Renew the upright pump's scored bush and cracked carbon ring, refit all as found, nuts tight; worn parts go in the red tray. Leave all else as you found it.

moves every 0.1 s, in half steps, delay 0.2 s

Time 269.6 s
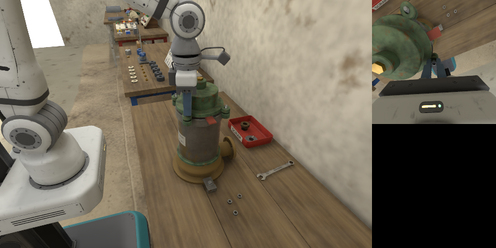C536 R505575365500600500485500401012e421477354

R497500500502626501500
R497500500500624500500
R497500500499624502500
R497500500500624503500
R497500500502624501500
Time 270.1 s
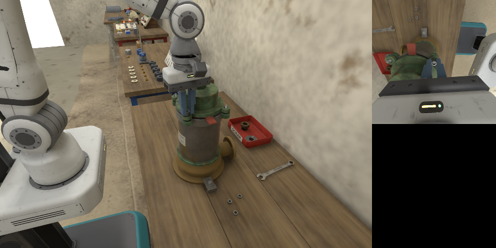C536 R505575365500600500404500470012e421477354

R499500502500624500500
R499500502499624502500
R499500502499616502510
R499500502500576500500
R500500500500530500500
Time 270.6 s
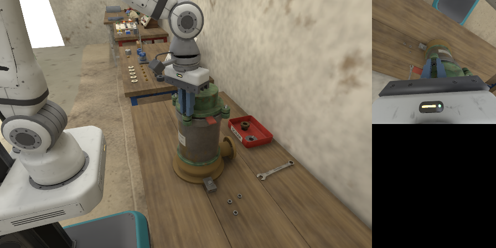C536 R504575365500600500432500573012e421477354

hold
hold
hold
hold
R500498500500452500500
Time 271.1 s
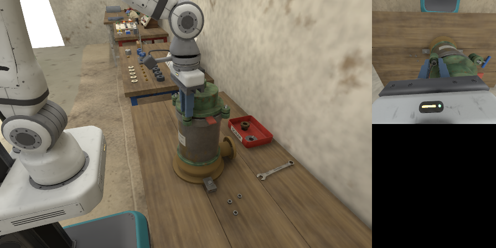C536 R504575365500600500460500592022e421477354

R500498500500402500500
R500498500501380498500
R500500500501378498500
R500500500500378500500
R502500501500378500500
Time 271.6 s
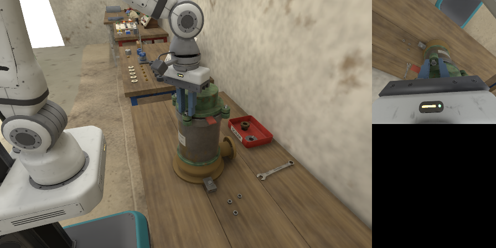C536 R504575365500600500412500548022e421477354

R502500501500378500500
R500500500500378500500
R500498500500378500500
R500498500501378498500
R500500500501378498500
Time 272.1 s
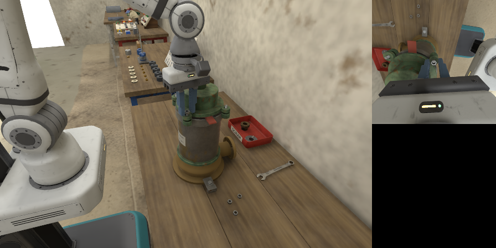C536 R505575365500600500418500443022e421477355

R498500499500378500500
R500500500500378500500
R500500500500378500500
R500500500500378500500
R500500500501378498500
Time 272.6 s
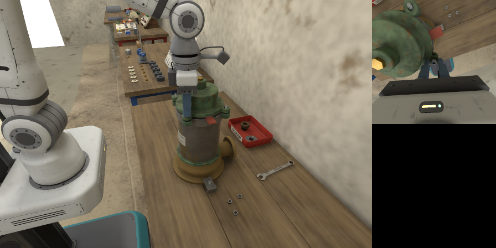C536 R505575365500600500514500401022e421477354

R500500500501378498500
R498500499501380498500
R500500500498378499500
R500500500498378499500
R500498500500378500500
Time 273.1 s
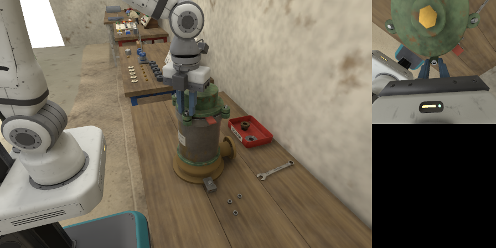C536 R504575365500600501594500467022e421477354

R500498500501378498500
R500500500501378498500
R500500500500386500478
R500500500500428500500
R500500500500472500500
